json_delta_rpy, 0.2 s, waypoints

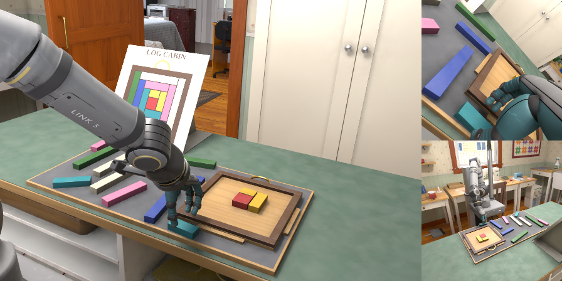R 353 -162 53, 0 0 -100, 100 -7 0, 39, tips 12 13 105, 18 65 106, 3 65 106. Base. Camera -163 -468 466, 82 41 -39, 45 -89 4

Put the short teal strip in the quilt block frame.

{"arm": {"position": {"x": -2.5, "y": -0.4, "z": -19.8}, "rotation": {"roll": 0.1, "pitch": -0.2, "yaw": 0.3}, "grip": 0.37, "thumb": {"thumb_x": 0.0, "thumb_y": 6.0, "thumb_z": 0.0}, "index": {"index_x": 0.0, "index_y": -5.4, "index_z": 0.0}, "middle": {"middle_x": 0.0, "middle_y": -5.5, "middle_z": 0.0}}, "base": {"forward": 0.1, "left": 0.0, "turn_left": 0.0}}
